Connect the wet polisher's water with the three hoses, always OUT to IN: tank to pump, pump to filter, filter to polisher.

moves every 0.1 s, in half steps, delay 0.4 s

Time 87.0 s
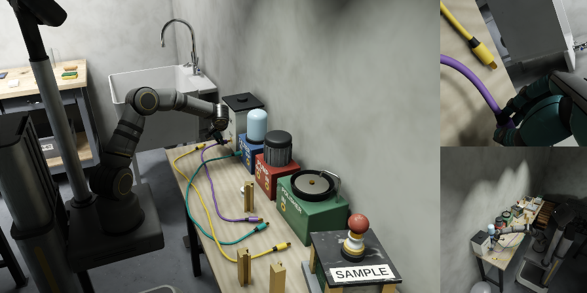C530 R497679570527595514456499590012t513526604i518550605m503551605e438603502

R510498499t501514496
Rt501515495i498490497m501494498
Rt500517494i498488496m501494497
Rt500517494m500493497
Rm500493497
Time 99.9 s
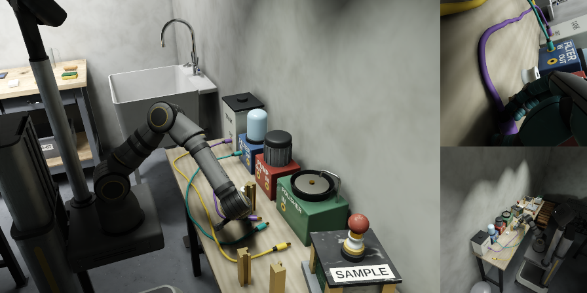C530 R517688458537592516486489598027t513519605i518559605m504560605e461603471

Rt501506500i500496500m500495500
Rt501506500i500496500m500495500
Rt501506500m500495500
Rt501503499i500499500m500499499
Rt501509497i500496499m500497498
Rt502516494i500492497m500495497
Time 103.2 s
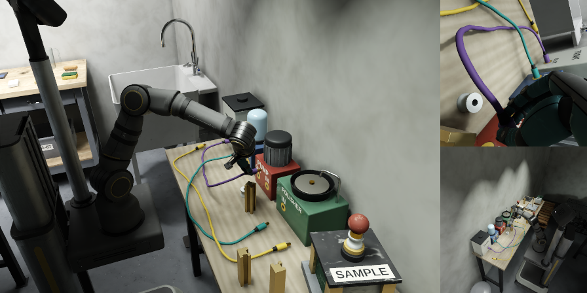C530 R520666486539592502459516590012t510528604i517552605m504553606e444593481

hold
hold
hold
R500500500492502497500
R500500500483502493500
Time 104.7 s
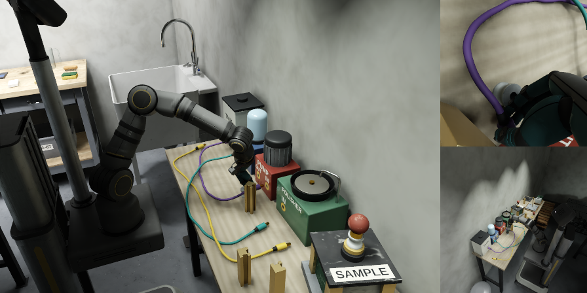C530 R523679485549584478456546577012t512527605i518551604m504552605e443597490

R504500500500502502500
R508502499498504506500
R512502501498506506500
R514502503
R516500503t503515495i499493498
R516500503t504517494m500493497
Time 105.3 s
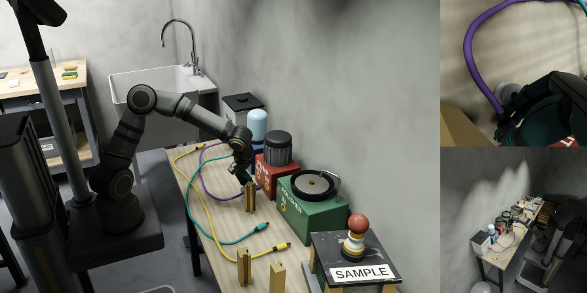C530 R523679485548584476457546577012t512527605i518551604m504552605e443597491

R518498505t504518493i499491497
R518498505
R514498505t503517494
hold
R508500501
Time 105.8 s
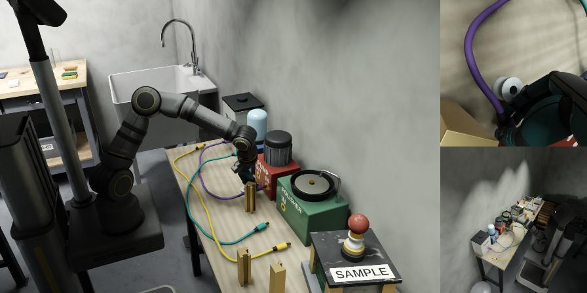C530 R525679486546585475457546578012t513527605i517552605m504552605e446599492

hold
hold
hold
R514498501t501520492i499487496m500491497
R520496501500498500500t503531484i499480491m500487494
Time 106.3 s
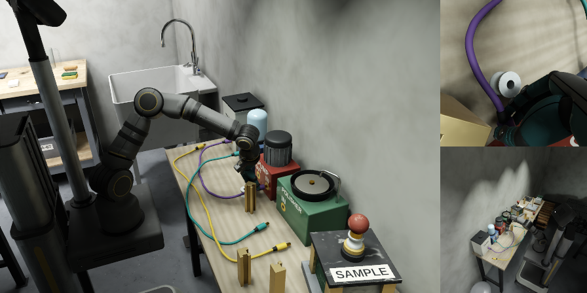C530 R527679486546585475457546578012t514528604i518552605m504552605e447600492

R526496500500496500500t504535480i499477488m501486493
R528496498t504535480i499476488m501485493
R530496498500494500500
R534496500
R532498500t504535480i498477489m501486494
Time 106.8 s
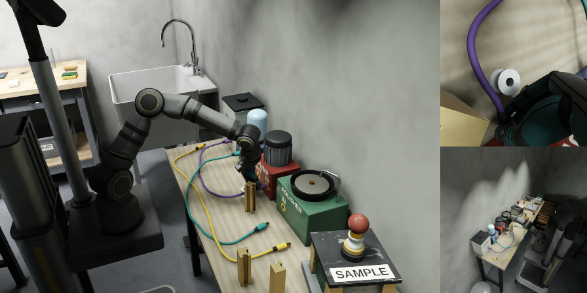C530 R528679487545586475456546577010t514529604i518552605m504552605e448601492

R530498500
R522496498500500496500
R520498499
hold
hold
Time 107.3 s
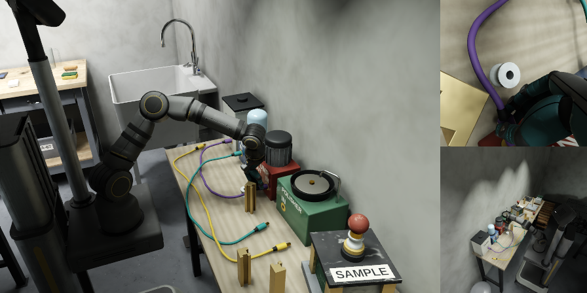C530 R530679487545586477453545576010t515532603i520555605m505555606e451603492

R510500499t501527485i496477490m498485494
R502502498t501523488i497480492m498486495
R492504497t499521490i494482493m499488495
R484504495t497519491i491485494m501490496
R486504497t499518492i495485495
Rt501518493i498487496m501491497
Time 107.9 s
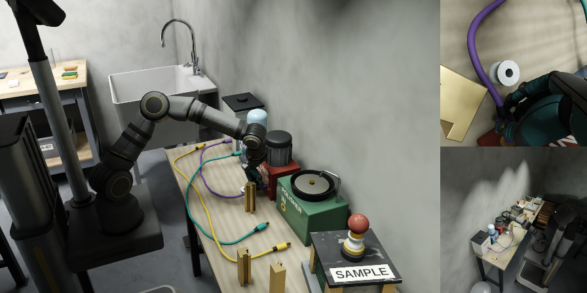C530 R531679487545586477453545576010t518532603i526554605m503554606e451603492

R494500498t502516494i499490497m500492498
Rt503518493i499490497
hold
Rm501493497
Rt502510497i500495499m501497499
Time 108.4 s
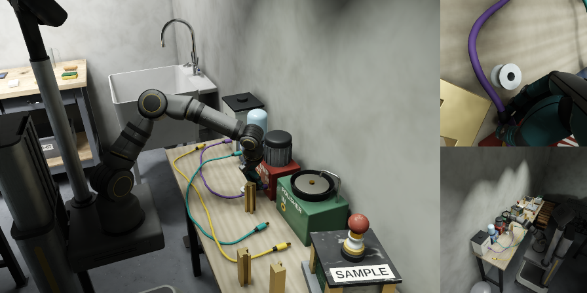C530 R529679486546585476454546576012t513529604i517553605m503553606e449602492

Rt501500500i501500500m500499500
Rt500499500i500501500m500501500
Rt500499500i500502500m500502500
Rt500499500i500502500m500503500
Rt500498500i500503500m500503500
Rt501491500i500508500m500507500
Ri500506500m500505499
Ri500503500
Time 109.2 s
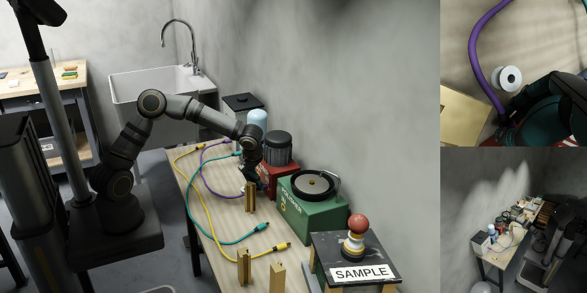C530 R529679486546586476454546576016t512526605i518555606m503556606e449602492

Rt500498500m501501499
hold
hold
hold
hold
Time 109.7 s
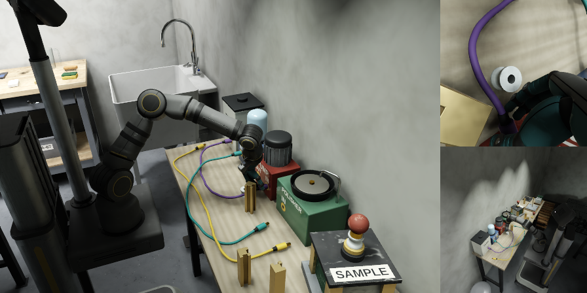C530 R529679486546586476454546576031t513518605i518561606m504562605e449602492

R498488500
R490466503
R484436501504498502500
R478410498508496503500
R477392482514494505500
R477380461519490509500
R483390431525488512500
R491410398529484516500
R499442374533484518500
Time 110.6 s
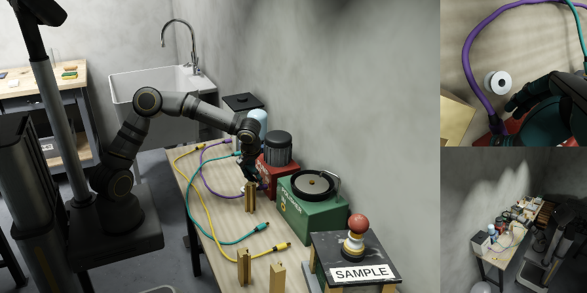C530 R526668486545587480452543577031t513518605i518561606m504562605e444597489

R504472359535482518500
R506508359535484518500
R505542365533484516500
R502572384527488514500e579560418
R502594410523490512500e565560429
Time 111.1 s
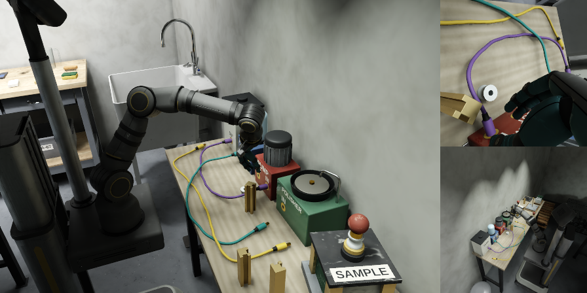C530 R523652472539592498443526578031t513518605i518561606m504562605e451596477

R502600440517492509500
R502598466
R501578484
R500548494502500502500
hold
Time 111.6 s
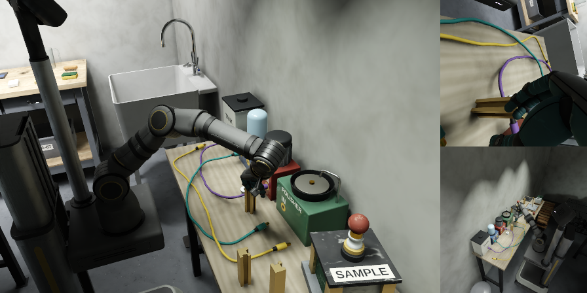C530 R524664448528594521433503575031t513518605i518561606m504562605e466607463

hold
hold
hold
R500518500500498500500
R500538500
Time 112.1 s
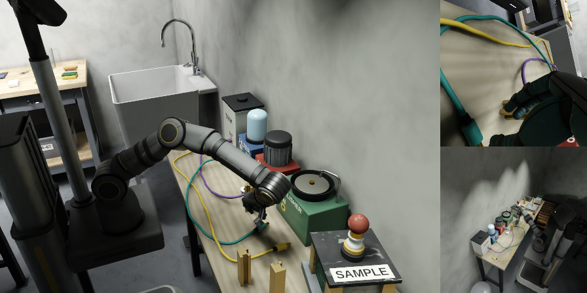C530 R524674446526593524433500574031t513518605i518561606m504562605e469612461

R500554500500496500500
R502556500
R500550500
R500542498
R500536498
R500530498
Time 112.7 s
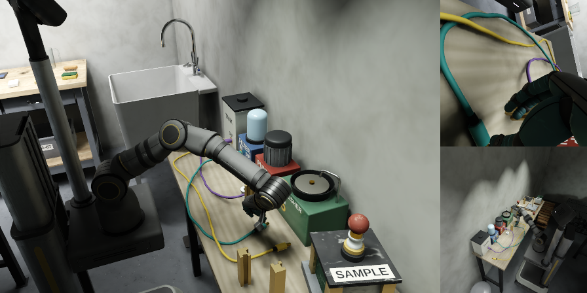C530 R524679446526593525432500573031t513518605i518561606m504562605e471614461

R500522500
hold
hold
hold
Ri500501500
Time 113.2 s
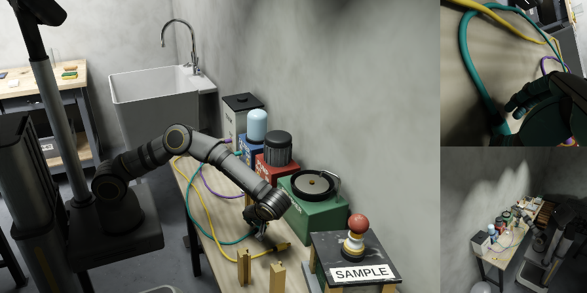C530 R524687446526593525431500573031t513518605i518561606m504562605e472617461

hold
Rt500506500i500495500m500495500
hold
Ri500494500
Rt500505500i500494500m500495500
Ri500494500
Rt500505500i500494500m500495500
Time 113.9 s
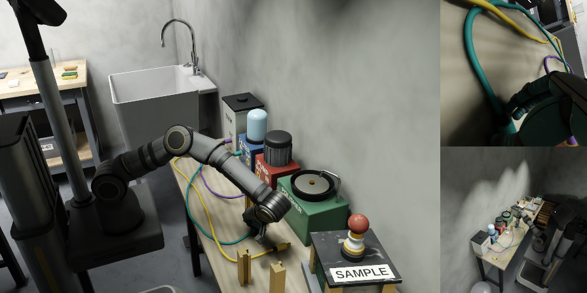C530 R524688446526593525431500573022t513522605i518557606m504558605e472617461

Rt500505500i500493500m500495500
Rt500502499i500497499m499500500
Rt500508497i500494497m500499499
Rt501515495i499490496m500497498
Rt502519493i499488495m500495497
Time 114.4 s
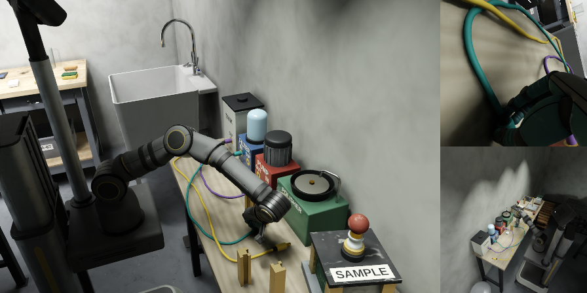C530 R524688446526593525431500573014t513526605i518552606m504553606e472617461

Rt501512496i500491497m500496498
Ri500491497m500497499
hold
hold
hold
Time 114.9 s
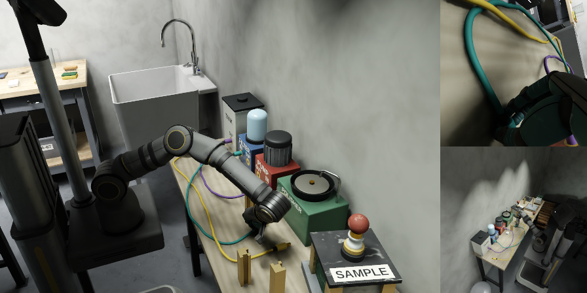C530 R524688446526593525431500573012t513527604i517551605m503553604e472617461

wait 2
R500488500
R498464502
R496436506498502498500
R495414508
R493400511498502498500
R493390511498504498500t501513496m501496499
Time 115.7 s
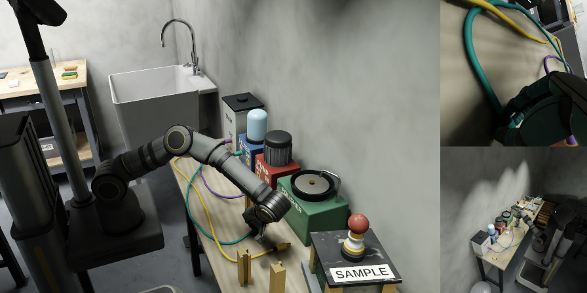C530 R524687446526593525431500573012t513527604i518551605m503553605e472617461

R487388521498506496500t501515495i499490496m501495498
R481392539496508496500t502516495i499488496
R472408564494510494500t502517494
R464428587494512494500
R459450603494512494500
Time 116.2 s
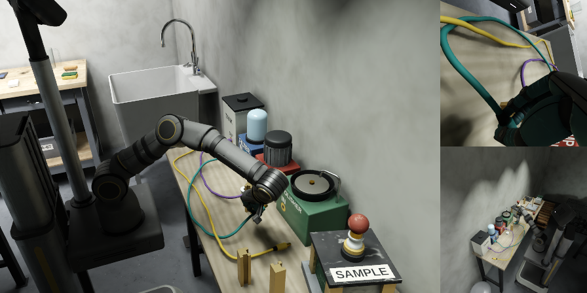C530 R522666449528593522433503575012t512527604i518551605m504553605e466607463

R460470613494512494500
R462486619494512496500
R466502623492512497500
R474516622494512496500t506517494m500493498
R482532619492510495500
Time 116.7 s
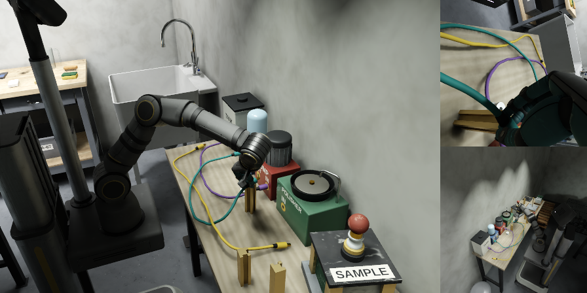C530 R516654464533593516439508579012t511527604i518550606m504553605e450594471

R492550613494512494500
R501564606492512495500
R512578591494512496500
R523590573494512496500
R527592550494510496500t508517494
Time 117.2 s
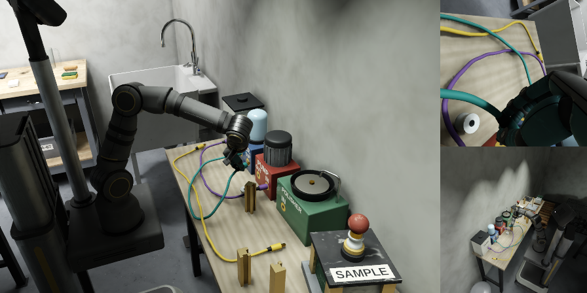C530 R512658487537592508445515582012t510527604i518550605m504554605e437588474

R524588530496508496500
R517568515
R510542505498504498500
hold
hold
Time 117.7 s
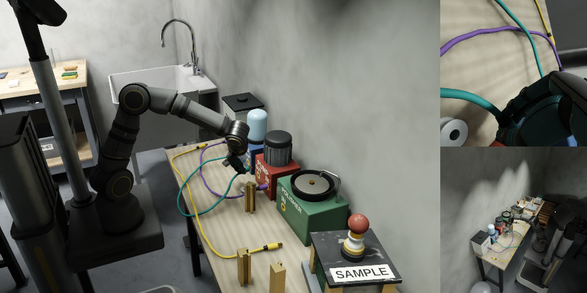C530 R516674501540592501452520585012t511527604i518550605m504553605e441592482

hold
hold
R500498500500506502500
R502498500500512504500
R504498502498520506500t508518494
R504498502499526508500e495504512
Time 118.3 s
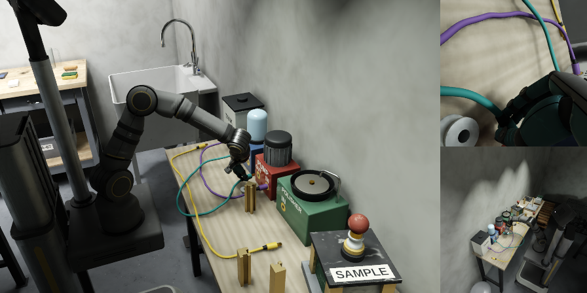C530 R517680502541591499453521586012t512527604i518550605m504553605e443594484

R504498502497526508500
R504498502498524506500
R502498502498516504500
hold
hold
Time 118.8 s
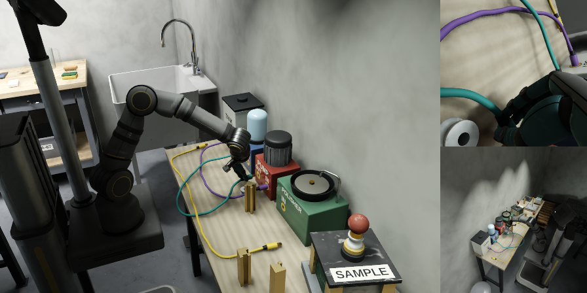C530 R517679502537593494463520591012t513527605i518550605m504553605e443594485

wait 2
R504498498498496504500
R506496498499492508500
R510496499
R512498501498494506500
R516498503
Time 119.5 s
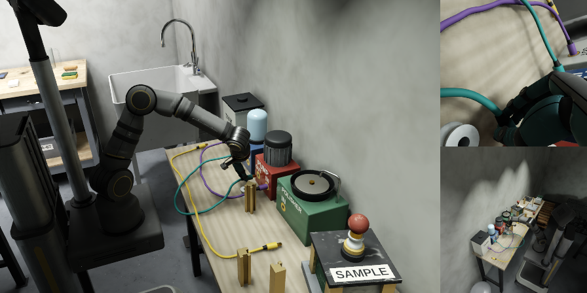C530 R517679502534593491469521593012t513527605i518550605m504552605e443595486

R516498505
R516500505
R516500505
R512500503
hold
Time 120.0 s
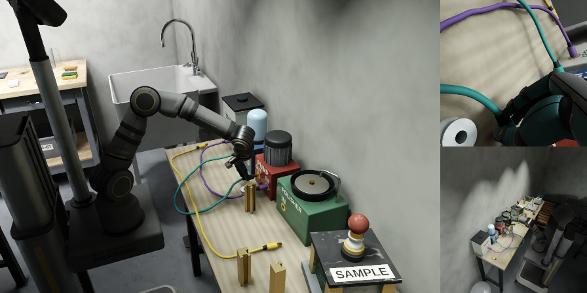C530 R519679502531595491464520591012t514527605i518550605m504552605e446597488

R506498500500502498500
hold
hold
hold
R512498499t505527487i499483492m500491496
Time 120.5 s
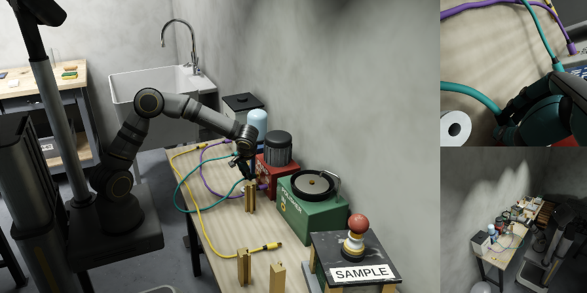C530 R521679503531595491463520591012t514527605i518550606m504552605e447598488

R518498501t506536480i498477488m500488494
R524500502502500498500t506537479i497476487
R526500502i495475487m500486494
R526500502502498498500
R530498502
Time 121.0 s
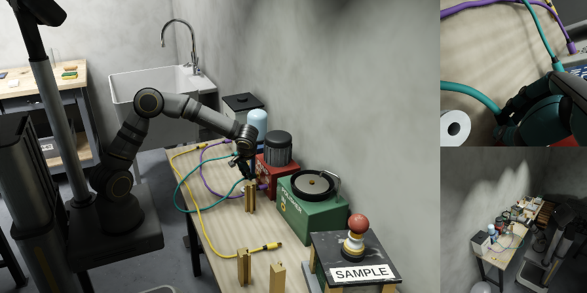C530 R522679503531595491464520591010t515528604i520549605m504552605e448599488

R528498502500500496500t503536479m500487494
hold
hold
hold
R512500499t502530484i496477489m499488495
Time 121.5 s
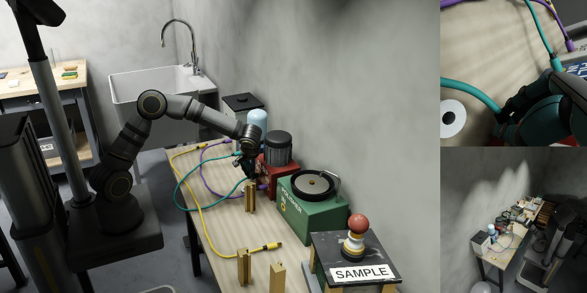C530 R524679504531595492462520590010t515529604i520551606m505553605e450601489

R504500498t501527488i496479491m499489496
R496500496t501524489i496481492m499490496
R490502495t500522491i496483493m500491497
Rt501521491i497484493m500492497
R496500496t504520492i501484494
Rt504517494i500487495m500493497
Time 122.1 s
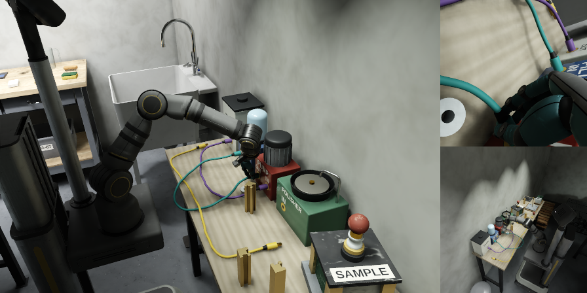C530 R524679504532594492463520591011t514529604i519551606m504553605e449600489

Rt504514495i501489496m500494498
Rt504516494
Rt504518493i500488495
Rt502510497i499494498m500497499
Rt499500500i499500500m500499500
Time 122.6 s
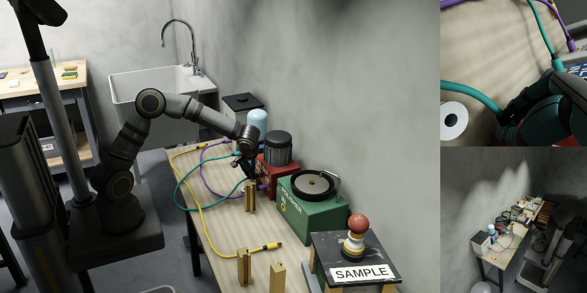C530 R523679503533594492463521591012t512528604i518550606m503553605e448599488

Rt500499500i499501500m500501500
Rt500499500i500502500m500502500
Rt501499500i500502500m500502500
Rt501498500i500503500m500503500
Rt501492500i500509500m500508500
Rt501492500m501506500
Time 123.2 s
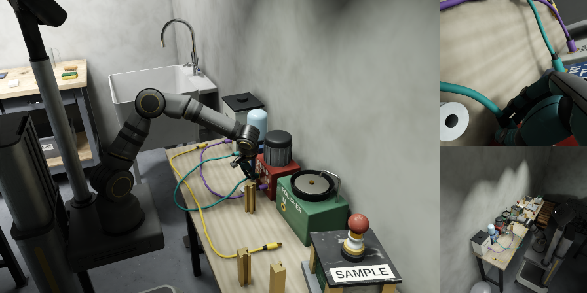C530 R523679503533594492464521591015t511526605i517552606m503555606e448599488

Rt501494500m501503500
hold
hold
hold
hold
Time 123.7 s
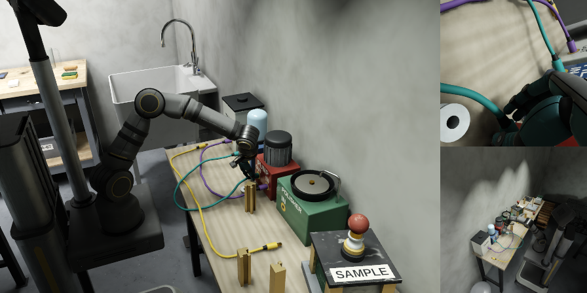C530 R523679503533594492463521591030t512519605i517560606m503562606e448599488

hold
R498486500
R492464501500498500500
R485436493
R483410479502496502500
R483396455502494502500
R487390431504492502500
R494400406504490502500
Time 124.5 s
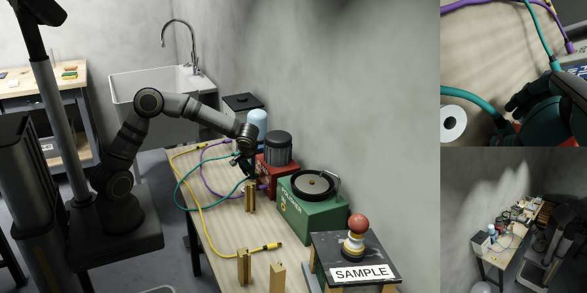C530 R522675503533594492463521590032t512517605i517562606m504562606e446597487

R500418384504490504500
R507440367504490504500
R510462357502490504500
R514480353502488504500
R516494353502488504500
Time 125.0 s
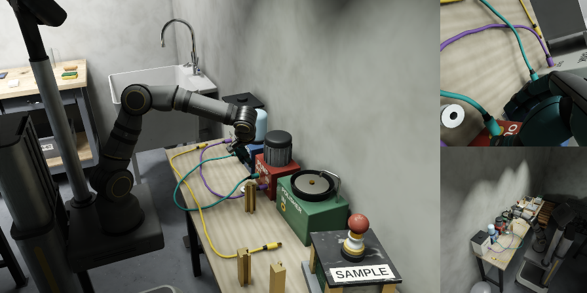C530 R519655488532595496458518589032t512517605i517562606m504562606e442592479

R520510352504488504500
R522524354504490504500
R526540358504490504500
R529552364502490504500
R527566374502490502500
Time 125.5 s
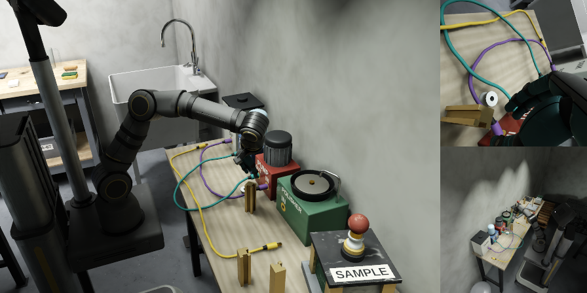C530 R522651463530595500451515586032t512517605i517562606m504562606e452595472

R526580388502490502500
R522586410
R518586435502494502500
R511570459
R505544480500498500500
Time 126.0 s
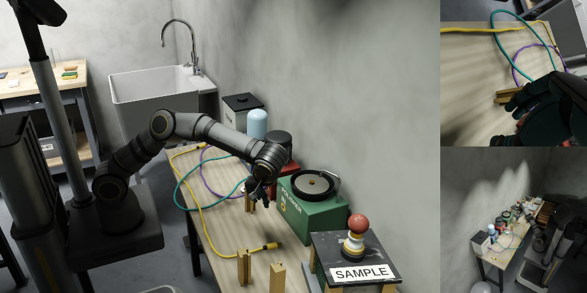C530 R527663435528596505444512582032t512517605i517562606m504562606e466608459

hold
hold
hold
hold
R502518500t500503499i500496499m500498499
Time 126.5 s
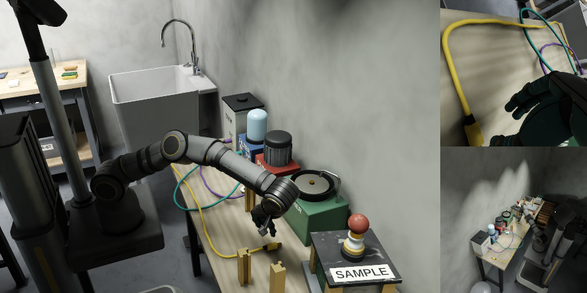C530 R529674428527596506443511581032t512517605i517562606m504562606e472617452

R502536500t501509499i500493499m500496499
R502552498t500503500i500497500m500499500
R500556498t501507499i500495499m500497499
R500550498t500497500i500502500m500499500
R500542498m500499500
R502536500m500501501
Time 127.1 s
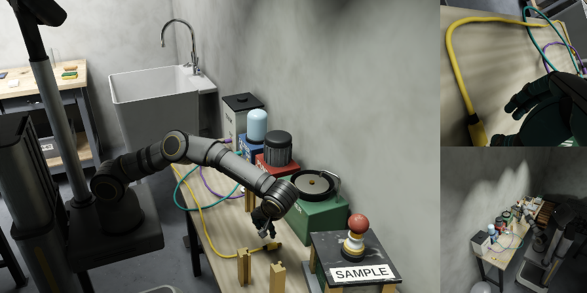C530 R529677428527596506443511581023t513522604i517557605m504559605e472618453

R500532498
R500522500
Rt500500501
hold
hold
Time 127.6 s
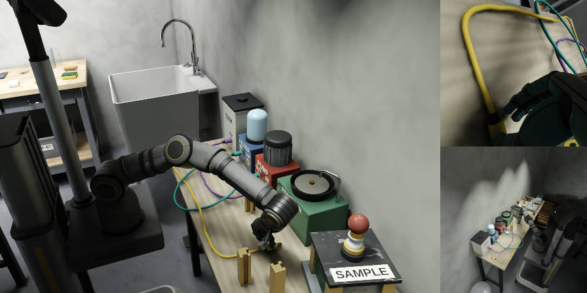C530 R529686428527596506443511581025t513520604i517558605m504559605e474622452

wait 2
Rt500506500i500497501m500494500
hold
Rt500506499i500496500m500494499
Rt500506500i500493500m500494500
Rt500505500i501493500m500494500
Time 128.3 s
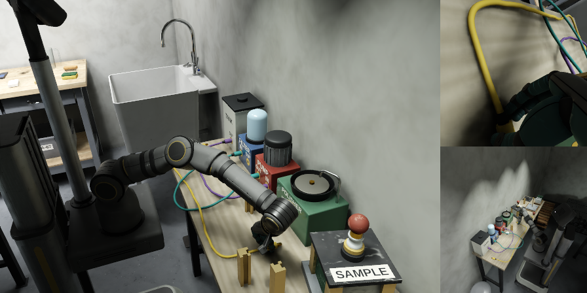C530 R529688428527596506443511581025t513520605i517558605m504559606e474622452

R502502498t500501500i501497500m500499500
Rt500508497i500496498m500498498
Rt501515494i499492496m500497497
Rt502519493i499489496m500494497
hold
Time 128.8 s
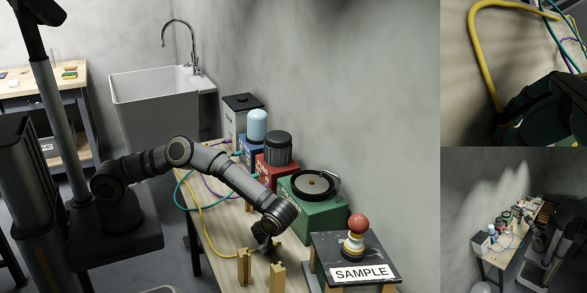C530 R529688428527596506443511581014t513525606i518553606m503551606e474622453

hold
Ri500489496
hold
hold
hold
hold
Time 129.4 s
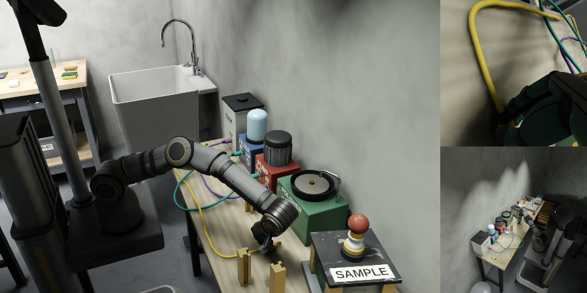C530 R529688428527596506443511581012t513527604i517552605m503552605e474622452

R502488502
R502466506
R505444514t501514495i500491497
R508428524t501512497i500493498m501496499
R513436545502502498500
R517458573504502498500t501512496
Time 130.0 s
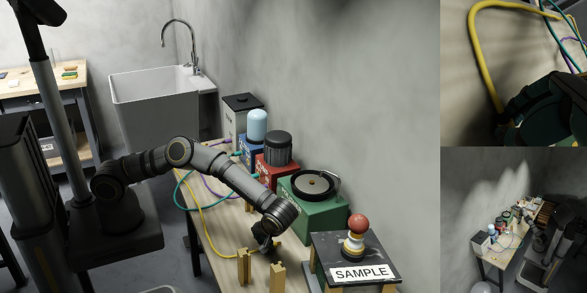C530 R529687428527596506443511581012t513527604i518552605m503552605e474622452

R519480599506504498500m500495498
R516498613506506498500
R510508612506506498500
R501516598506504498500
R495518573
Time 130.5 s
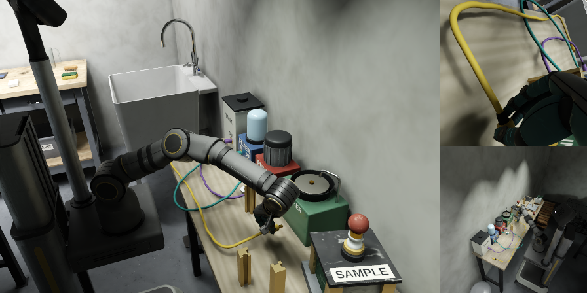C530 R532677437528596507444511582012t513527604i518552605m504552606e472616457

R495514542
R497508518502502500500
Rt504512497
hold
R500498500
